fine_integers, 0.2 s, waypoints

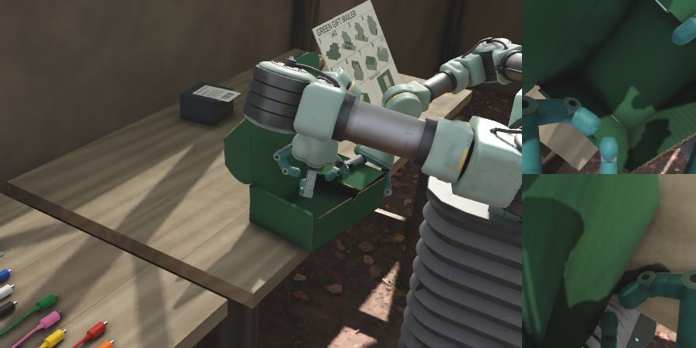R 447 -123 780, 17 53 -83, -24 -79 -56, 86, tips 0 -114 125, 17 10 108, -17 10 108. L 484 65 874, 27 -6 -96, -43 -90 -6, 84, tips 0 112 126, 16 -9 108, -16 -10 108. Base. Camera -68 1107 1539, 46 -75 -48, -84 -55 5
44736,-12346,78027,-25248,3779,-1228,8574,0,-11366,12501,1662,973,10814,-1704,988,10823,48407,6470,87414,-30291,7005,-4374,8361,0,11164,12632,1632,-950,10812,-1622,-969,10828,0,0,0

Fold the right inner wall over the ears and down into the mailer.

44722,-12396,77805,-25232,3804,-1183,8422,0,-11103,12759,1696,917,10831,-1689,985,10807,48316,4618,84776,-30691,7358,-4574,8359,0,11155,12641,1644,-971,10831,-1656,-941,10821,-7,-4,-4
